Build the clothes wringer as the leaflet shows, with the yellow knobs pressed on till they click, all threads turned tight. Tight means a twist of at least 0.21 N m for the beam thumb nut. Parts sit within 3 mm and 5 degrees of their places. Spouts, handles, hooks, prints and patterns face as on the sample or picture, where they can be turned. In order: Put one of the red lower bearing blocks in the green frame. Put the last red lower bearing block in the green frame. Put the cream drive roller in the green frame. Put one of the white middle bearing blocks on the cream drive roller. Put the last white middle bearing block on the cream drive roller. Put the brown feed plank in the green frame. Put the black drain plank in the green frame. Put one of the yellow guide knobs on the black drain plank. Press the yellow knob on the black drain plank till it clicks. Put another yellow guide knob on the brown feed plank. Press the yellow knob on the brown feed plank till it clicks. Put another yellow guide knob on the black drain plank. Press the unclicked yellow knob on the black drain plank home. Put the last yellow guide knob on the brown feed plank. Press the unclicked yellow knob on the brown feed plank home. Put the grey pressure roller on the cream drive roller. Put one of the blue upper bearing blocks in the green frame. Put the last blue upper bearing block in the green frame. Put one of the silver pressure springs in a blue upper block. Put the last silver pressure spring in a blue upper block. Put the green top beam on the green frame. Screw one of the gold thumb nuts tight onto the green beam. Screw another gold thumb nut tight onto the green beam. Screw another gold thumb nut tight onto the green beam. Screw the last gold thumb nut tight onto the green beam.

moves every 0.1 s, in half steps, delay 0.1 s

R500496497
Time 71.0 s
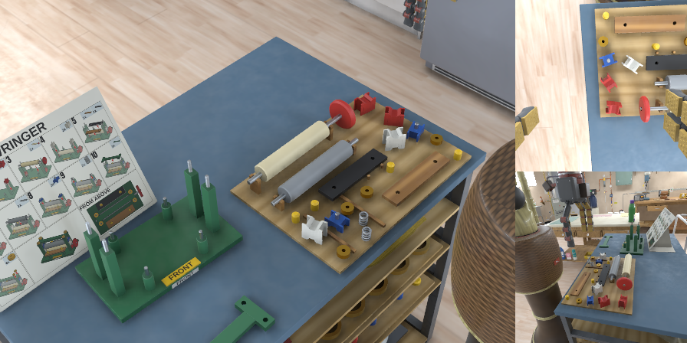C547 R585729585500600500428500431132e612597505

B500504500
B501514500
B502528500
R492496491 B503541500
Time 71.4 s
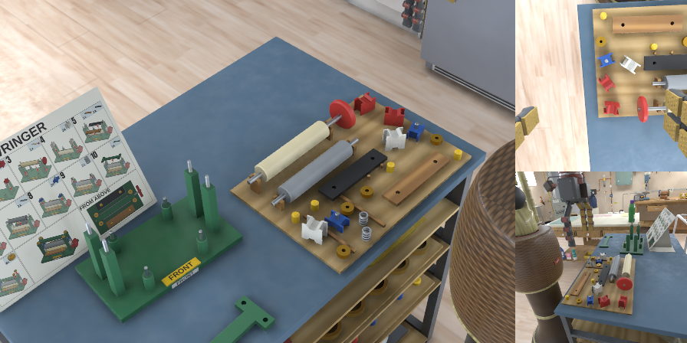C547 R583729583499600500428499431132e611597504

B504551500
B504558501
B504560501
B504559500
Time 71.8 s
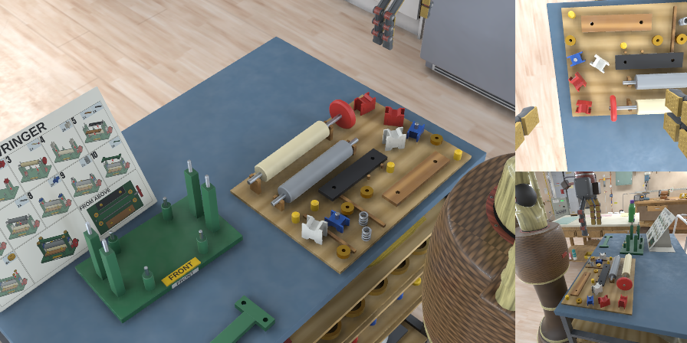C547 R564729567500600500428500431132e595597490

B504554500
B503545500
B502533500
B501520500
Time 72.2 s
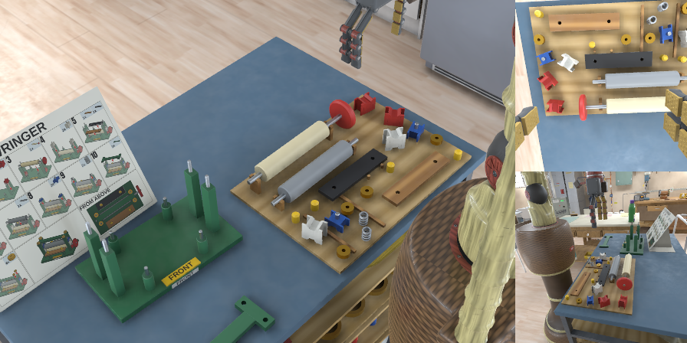C547 R547729554500600500428500431132e577597476

hold
hold
hold
hold
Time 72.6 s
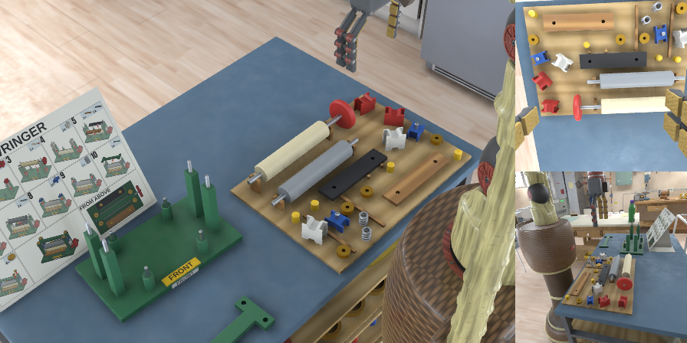C547 R546729553500600500428500431132e574597473

hold
hold
hold
hold
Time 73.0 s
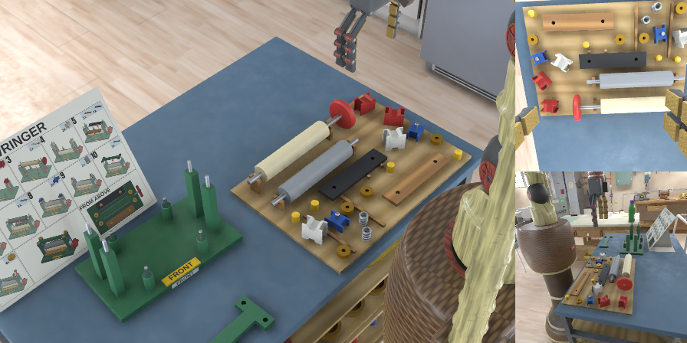C547 R545729552500600500428500431132e573597473

hold
R510488487
R519478472
R531464452
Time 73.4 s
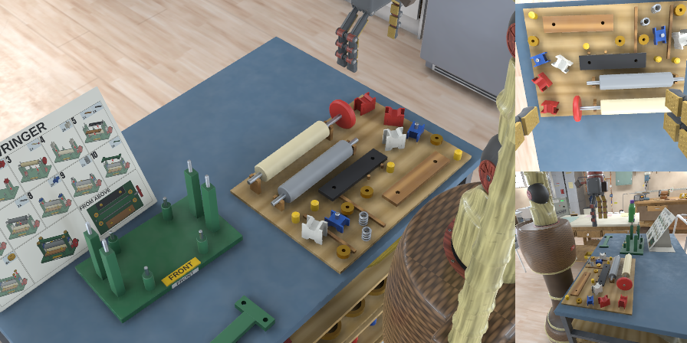C547 R547728551500600500428500431132e574597472

R541456436
R549448427
R552448425
R549450427
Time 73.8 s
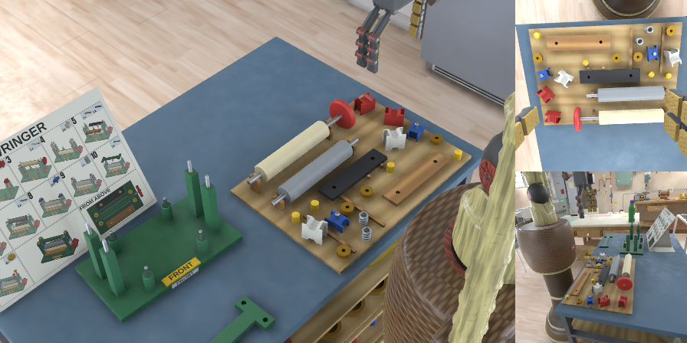C547 R556719538499600501428500431132e580591457

R543454435
R534464450
R524474466
R513486484
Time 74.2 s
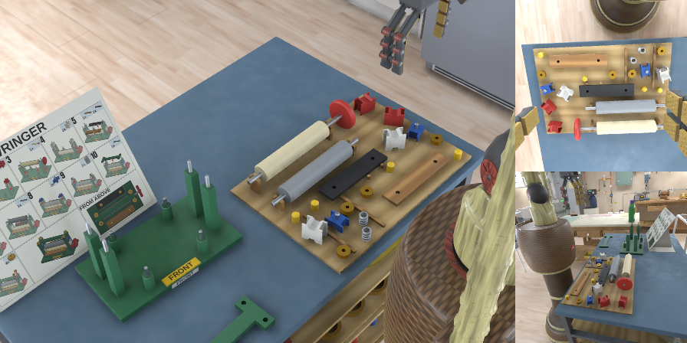C547 R564711525499600501428500431132e586588440

hold
hold
R503498497
R503496497500500500460
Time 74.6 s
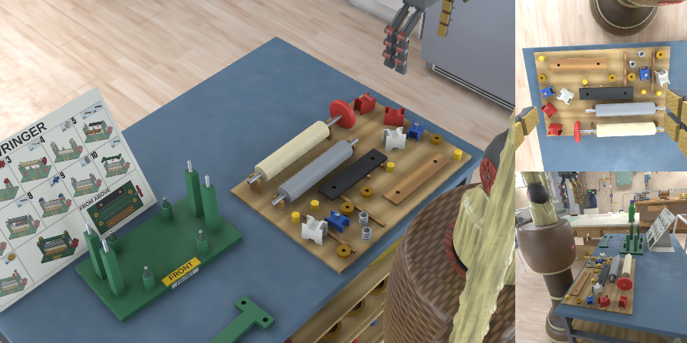C547 R565710525500600500428500431132e586587438

R504496505500500500460
R504502517500498500460
R506526536500494500500
R507554553500492500460
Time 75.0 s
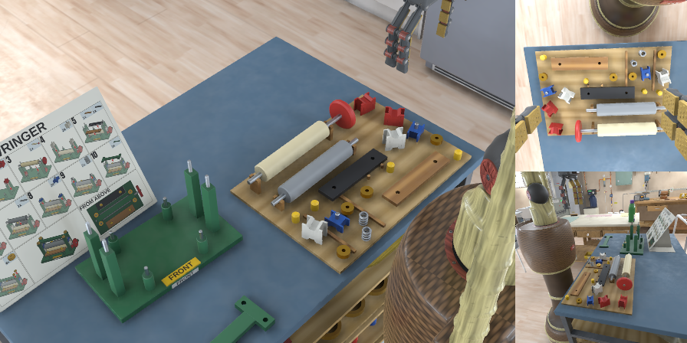C547 R565711527500600500429500430125e586588439

R509572562500488500460
R510578564500486500460
R509580562503482500460
R509580559503480500460
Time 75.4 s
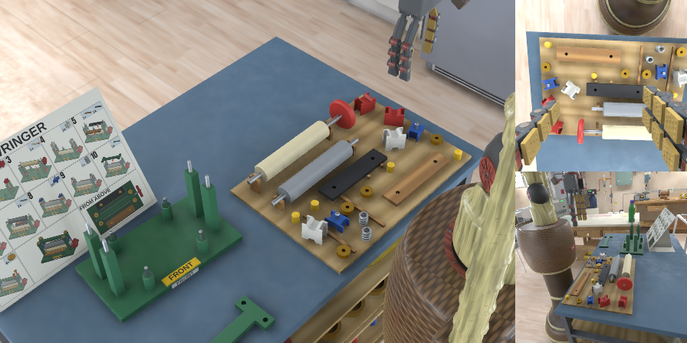C547 R566726541500600499435499424089e582592458

R509580559503480500460
R509580562503480500469
R507580563503478500500
R507580563503478500500
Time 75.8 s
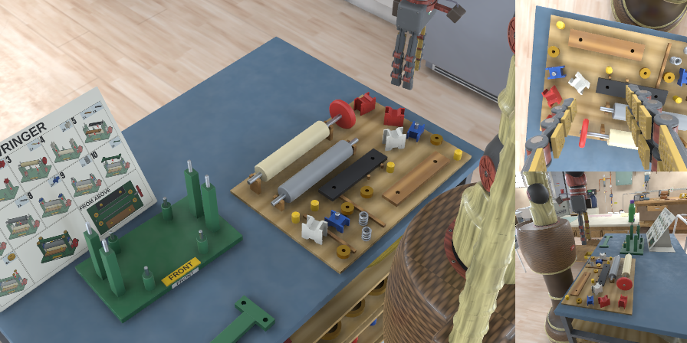C547 R568746556500600499450499414048e580603484

R508580561503478500500
R508580561503478500500
R506578562503478500500
R506580562503480500500
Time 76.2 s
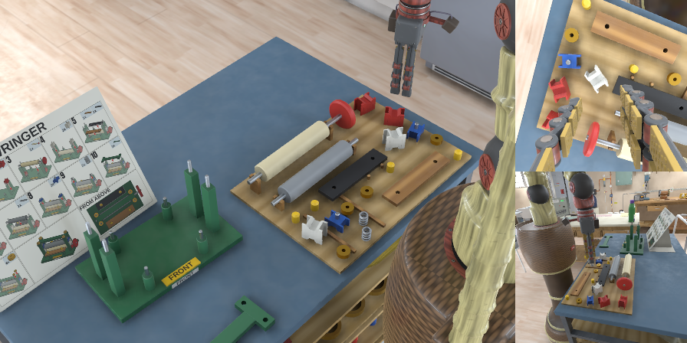C547 R570762568500600499462499407044e579613497

R507580563503482500500
R509578562503482500500
R508574558503484500500
R507566553503488500500
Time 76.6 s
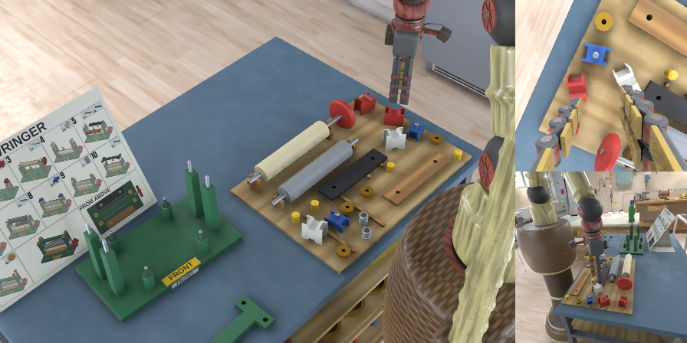C547 R571782584500600498476498403044e579633517

R504550540503492500500
R503532526504494499500
R502514512
hold
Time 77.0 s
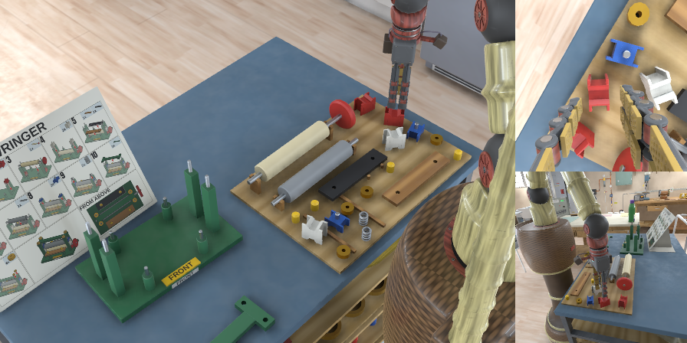C547 R572790590500600499481499402044e579640522

hold
hold
hold
R499494498
R499492496
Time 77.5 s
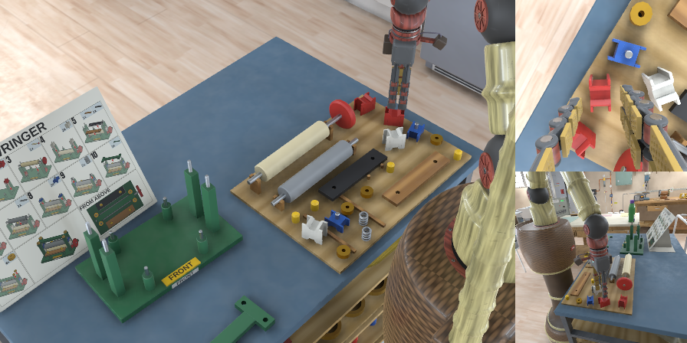C547 R572790591500600500481500402044e579641522

hold
hold
hold
hold
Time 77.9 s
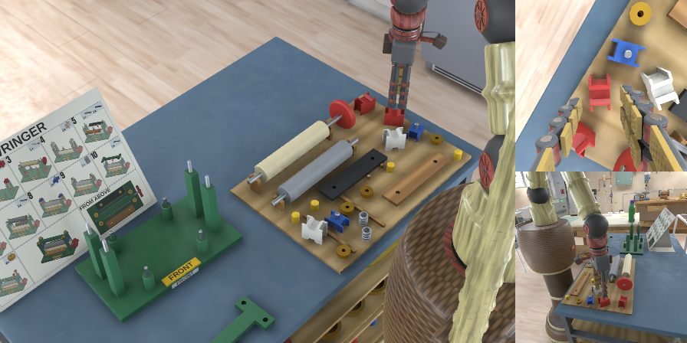C547 R572790590500600500481500402044e579641522

R499512498
R499528498
R500538497
R499534498
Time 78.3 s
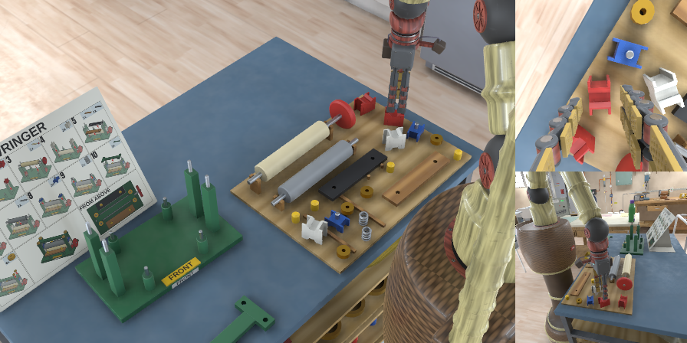C547 R572795591500600500481500402044e579645524

R499528496
R499516498501500502500
hold
R500498497
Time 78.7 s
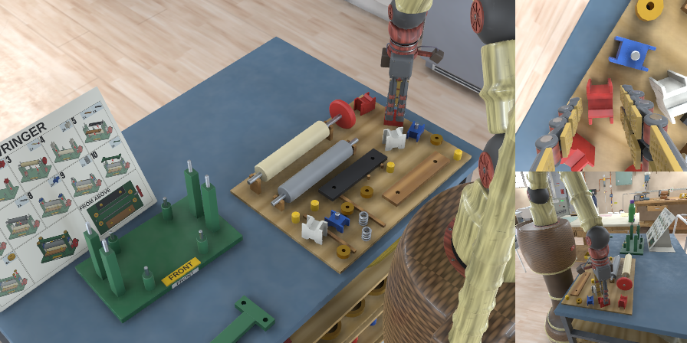C547 R572800591500600500481500402044e579648526

hold
hold
R500496497500500500477
hold
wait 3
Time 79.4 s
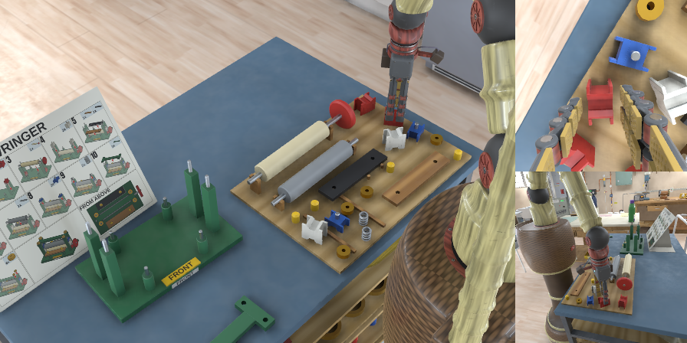C547 R572800591500600500481500402043e579648526

hold
hold
hold
hold
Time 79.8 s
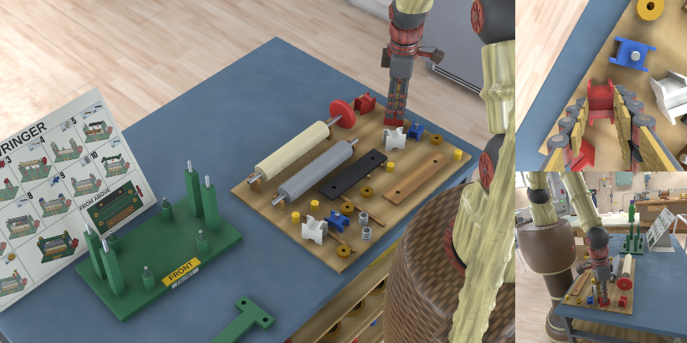C547 R572800591500600500481500402029e579648526

hold
R500488497500500500490
R499476498
R497454497
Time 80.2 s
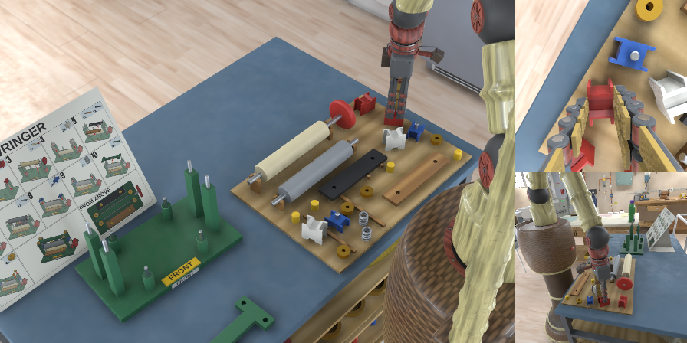C547 R572798591500600500481500402029e579647525

R492432491
R472418479
R444418456500504500500
R417434436499508498500
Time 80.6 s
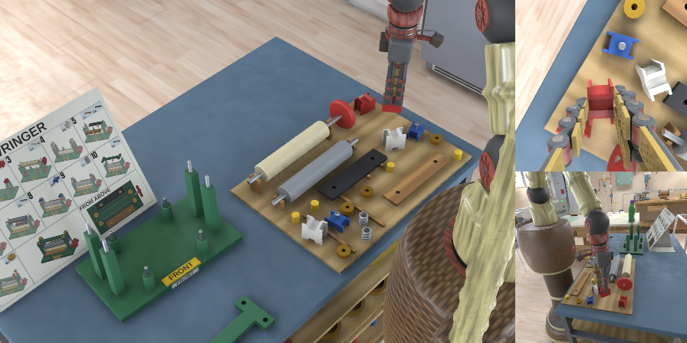C547 R566783586500600500479500402029e576634517

R403452427499508498500
R399466425498508501500
R399470425498510501500
R400470424498512501500
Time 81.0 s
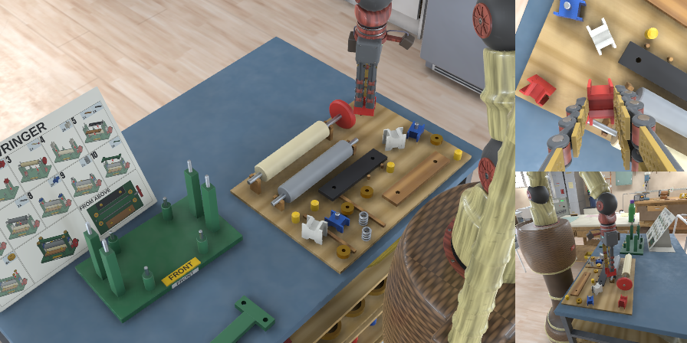C547 R547776573500600501474501403029e567627509

R399470425498512501500
R397470424498512501500
R396470422498514501500
R397470424498514501500
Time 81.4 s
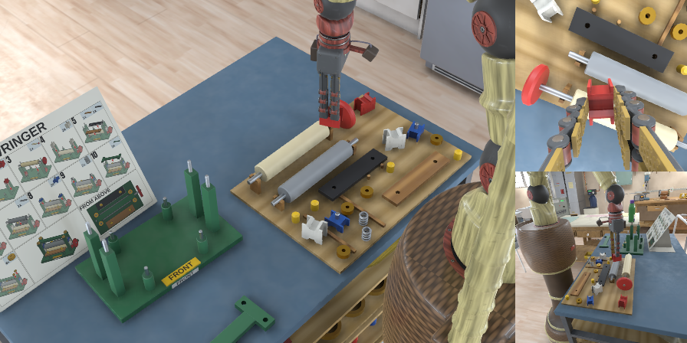C547 R523769555501600501464501407029e554619496

R397470424498514501500
R397470424500514503500
R397470424500514503500
R399470425498516501500
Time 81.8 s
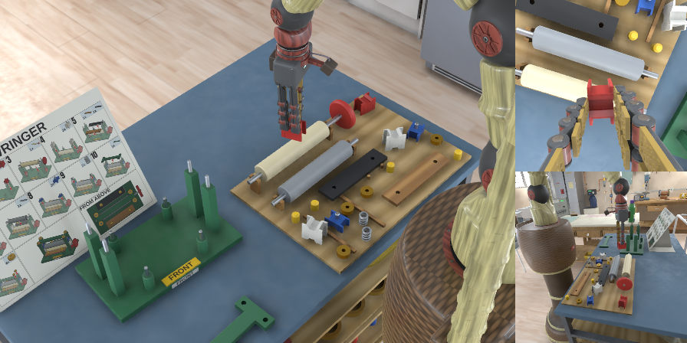C547 R504764541500600501456501410029e547616487

R399470425498516501500
R399472425498516501500
R399472425498514501500
R399470425498514501500
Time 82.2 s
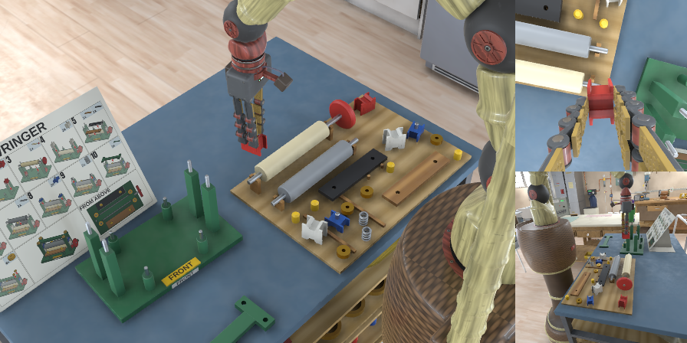C547 R482758525501600501446501416029e538614477

R400470427498514501500
R400470427498516504500
R400470427498514504500
R398470428498514501500
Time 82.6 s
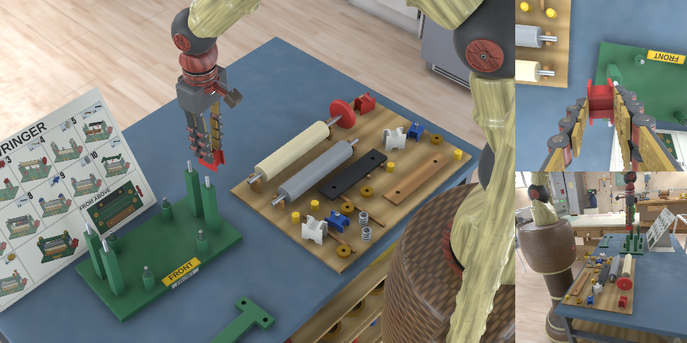C547 R460752509500600501437501422029e530614469

R400470427498514501500
R399470425498512501500
R400470427500510503500
R400470427500510503500
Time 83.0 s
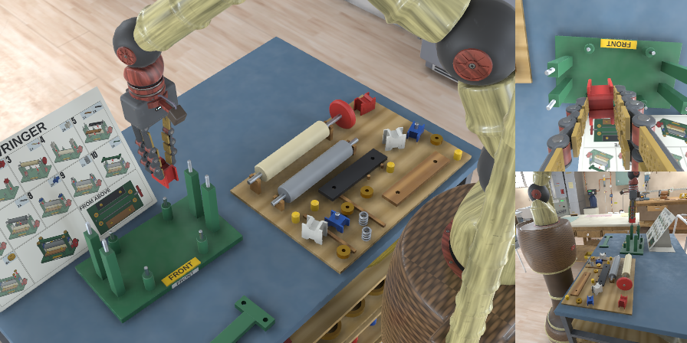C547 R438746493501600500430501428029e520617461

R403470427498510501500
R403478427498510501500
R403496427500508503500
R421524440500506503500
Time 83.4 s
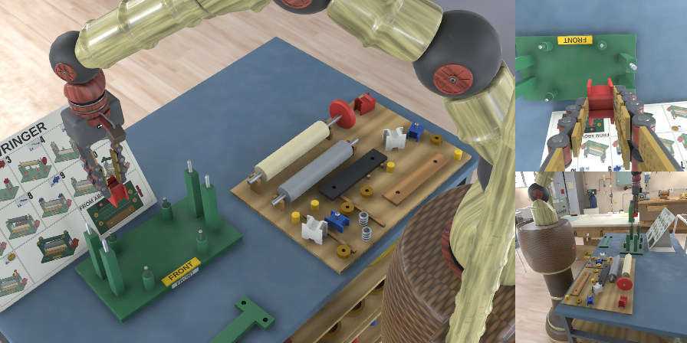C547 R416742478500600500425501434029e509623454

R454556465
R484566487
R502552499
R507528502
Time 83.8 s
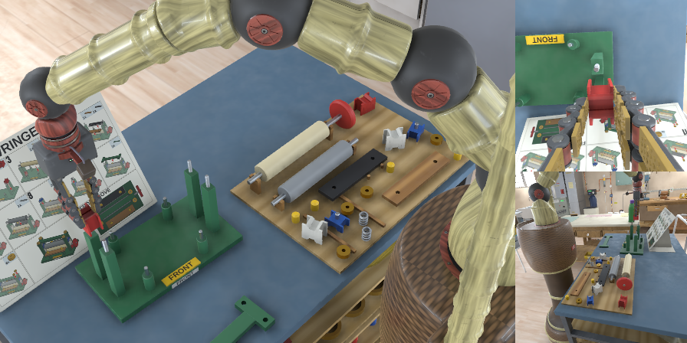C547 R406753471500600500424500435029e499634451

R507510499
hold
hold
hold
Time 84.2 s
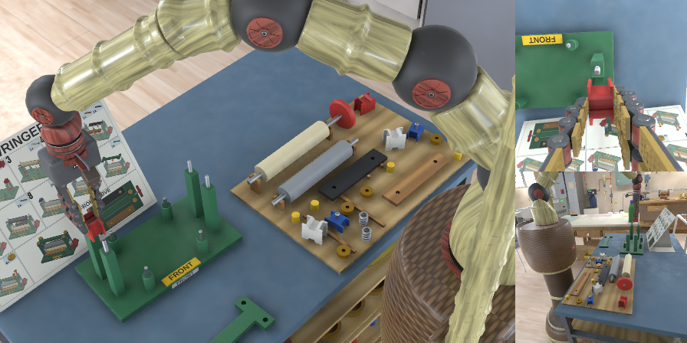C547 R407756470499600500424500435029e498636451

hold
R504496502
R508496504
hold
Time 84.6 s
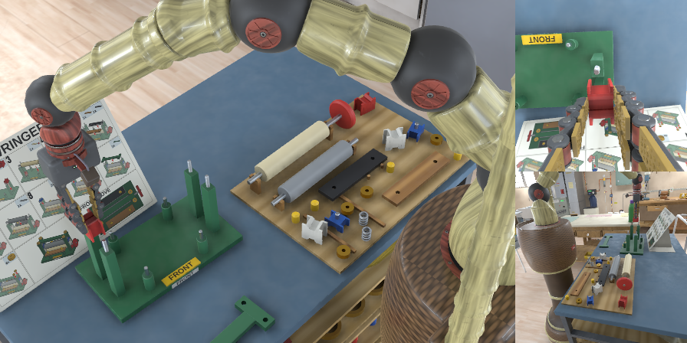C547 R407756471500600500424500435029e498636451

R506494501
hold
hold
R507500499498500501500
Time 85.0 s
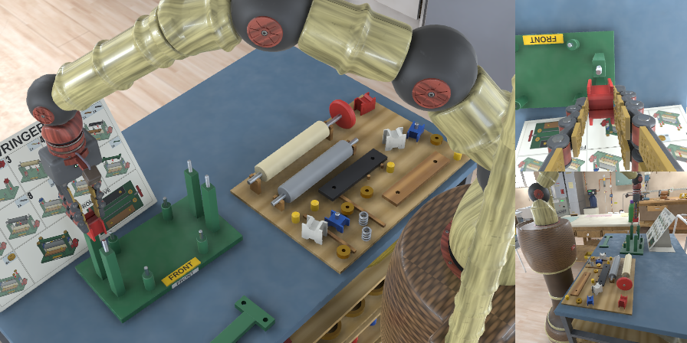C547 R407756471500600500424500435029e499636451

R510506500497500503500
R508526501
R506542501
R504538499
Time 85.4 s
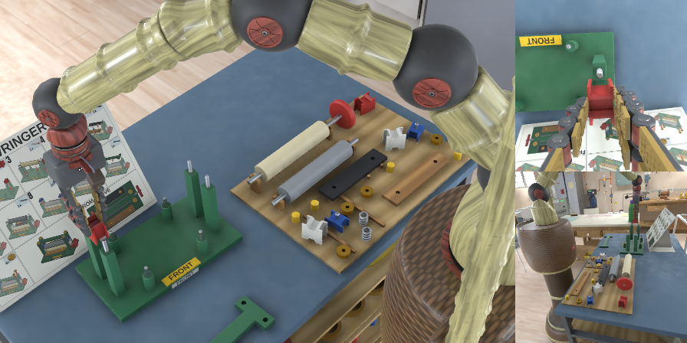C547 R408762471499600499424498435029e498638452

R503516500501500502500
R503502500
R504500499
R504500499
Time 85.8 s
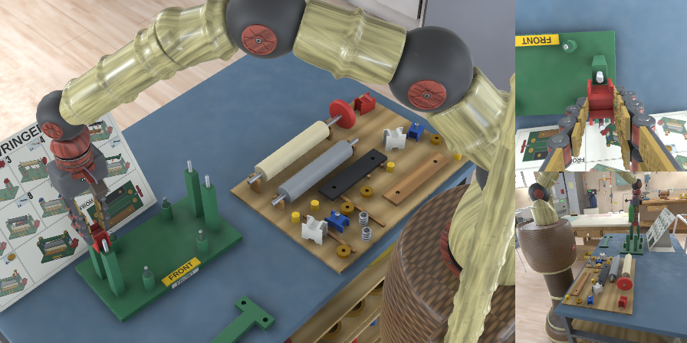C547 R408765471498600499424498435029e497639452

hold
hold
hold
hold
hold
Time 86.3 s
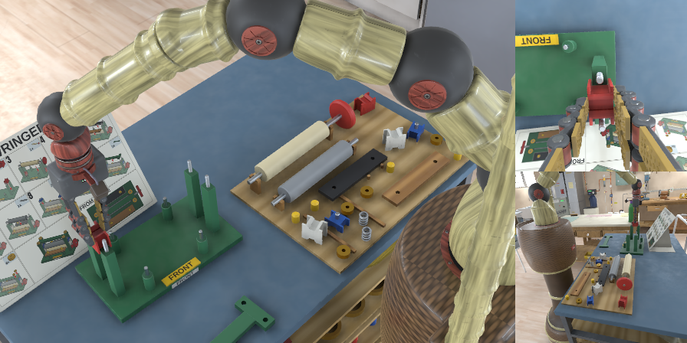C547 R408766471498600499424498435029e497639452

R504494499
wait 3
R504514499
R504534499
R504552499
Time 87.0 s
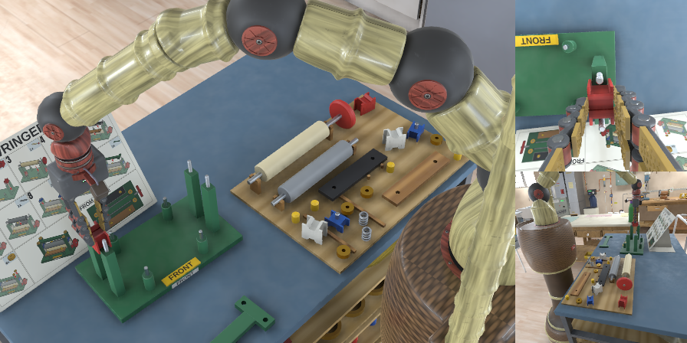C547 R408766471498600499424498435029e496640452

R503556500
R504560499
R504560499
R504560499
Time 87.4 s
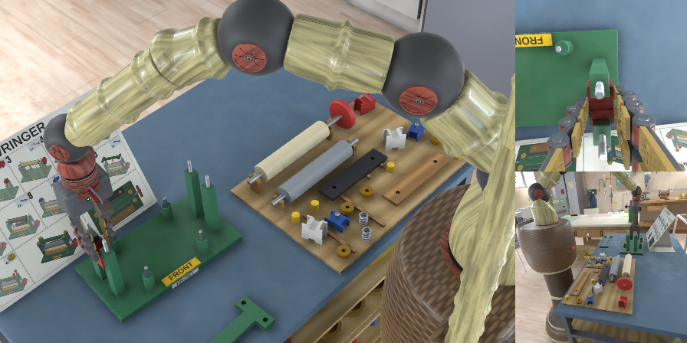C547 R408779471499600499424498435029e493648453

R504558499
R504554499
R504548499
R504534499
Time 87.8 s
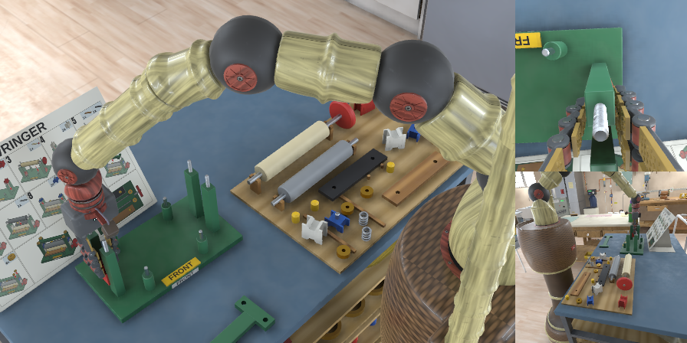C547 R408792471499600499424498435029e489656454

R504518499
R504506499
hold
hold
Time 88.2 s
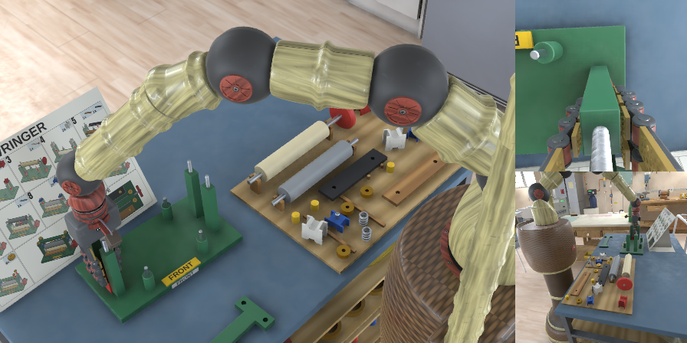C547 R408798471498600499424498435029e488660454

R504498499500500500515
hold
hold
hold
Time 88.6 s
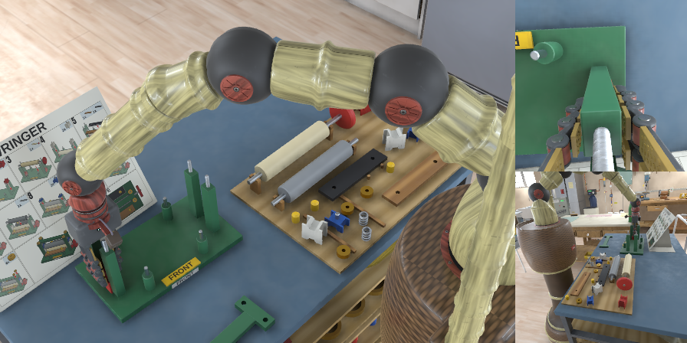C547 R408799471498600499424498435032e488660454

hold
hold
R503486500
R503472500
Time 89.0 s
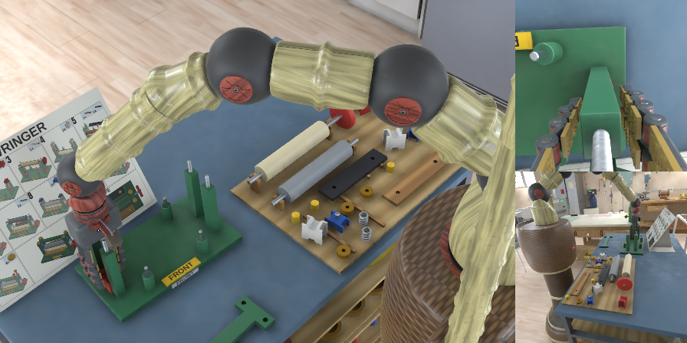C547 R408798471498600499424498435044e488660454

R503448500
R504426499
R503400500
R503382500
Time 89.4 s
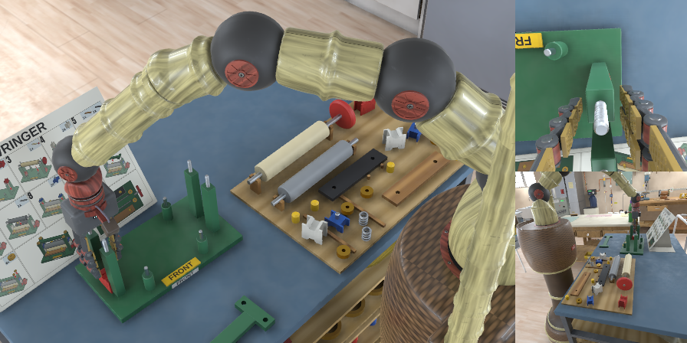C547 R408784471498600499424498435044e492650453

R505372503
R508368507499498498500
R530390525499494498500
R561426553500488500500
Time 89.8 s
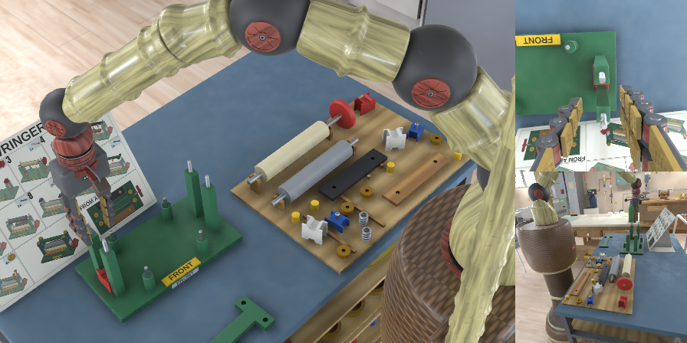C547 R410758473497600499425497433044e501634453

R587466576502484499500
R595492586500480497500
R596508584500478497500
R596514584502476499500
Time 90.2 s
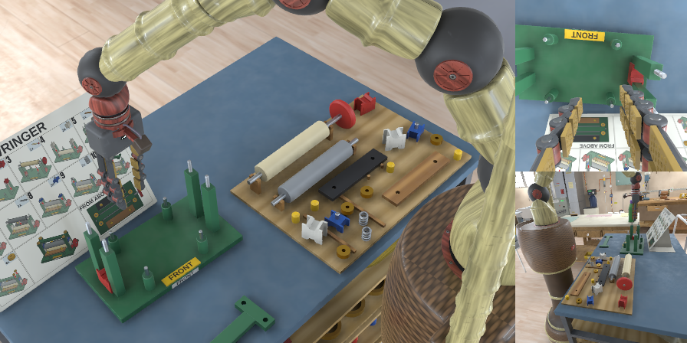C547 R429756490498600499436498424044e511625461

R598514583502476499500
R598512583502474499500
R598512583502472499500
R598512583502470499500
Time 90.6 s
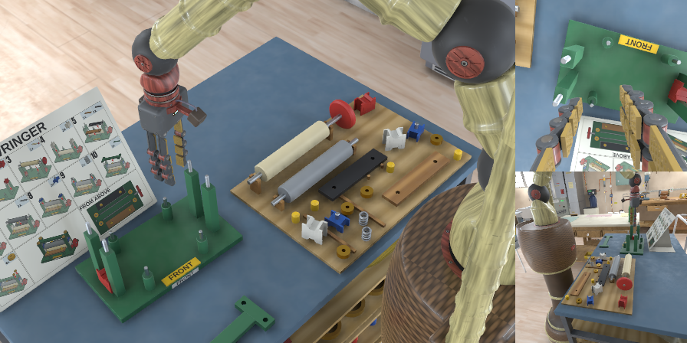C547 R449759508498600499452498412044e521622469

R596514584502470499500
R596514584502468499500
R598514583502468499500
R596512584502468499500
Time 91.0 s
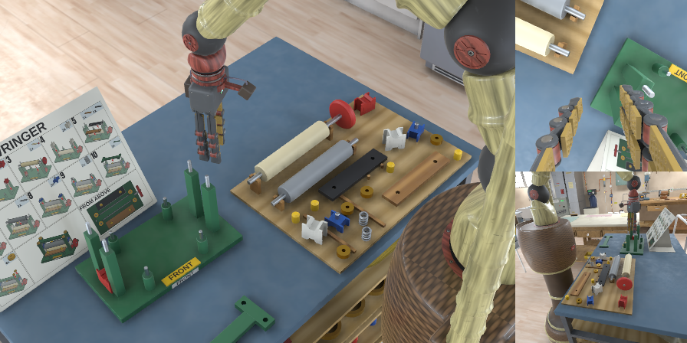C547 R469763526498600499473499404044e530621479

R596512584502468499500
R596514584502468499500
R596514584502468499500
R596514584502468499500
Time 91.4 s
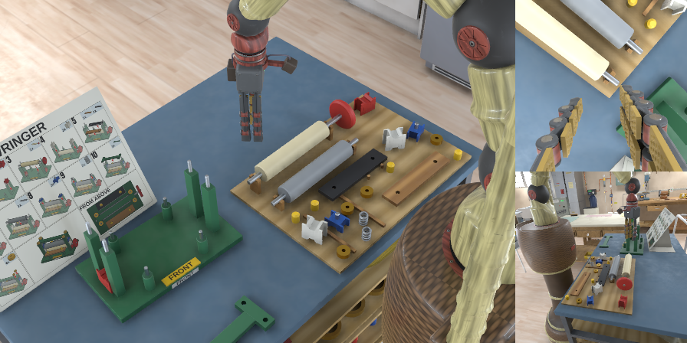C547 R489766544499600499497499400044e539622489

R596512584502468499500
R596514584502468499500
R595514586503470500500
R595514586504472499500
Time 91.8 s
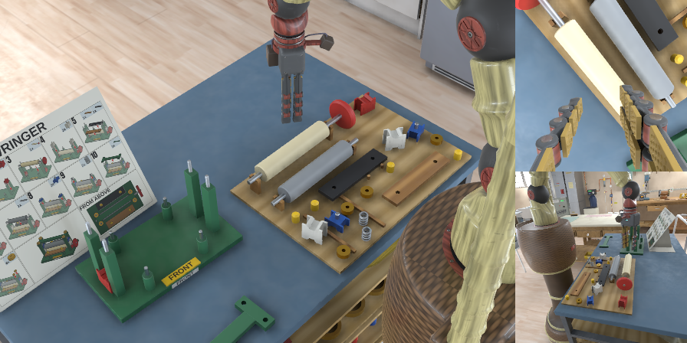C547 R507769560499600498518499402044e546624497

R593512584503472497500
R595514583502472499500
R595514583502474499500
R595512583502478499500
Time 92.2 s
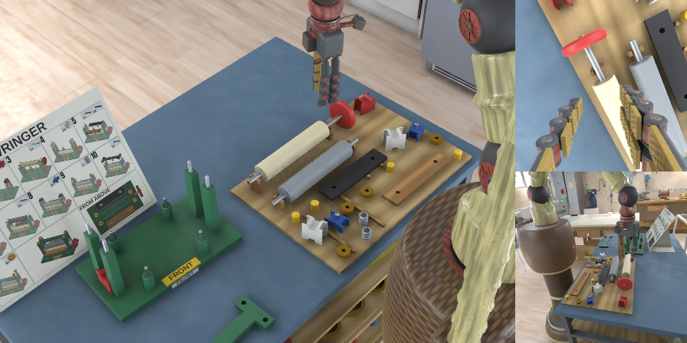C547 R527773578499600499537499407044e555629508

R593514584503480497500
R592518582503480497500
R583530574502484499500
R567544561503490500500
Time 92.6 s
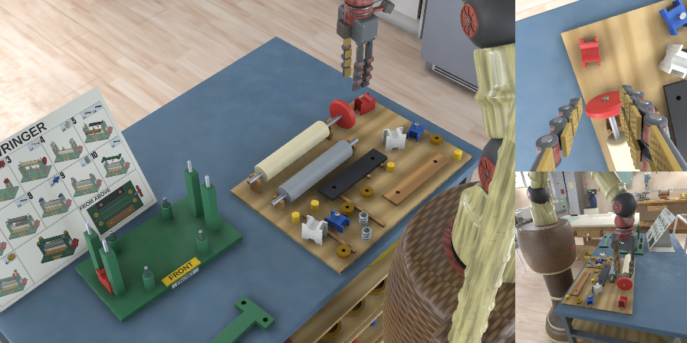C547 R547777596500600499551499414044e565637518

R547554539503494500500
R521548519
R503530503
R496510495
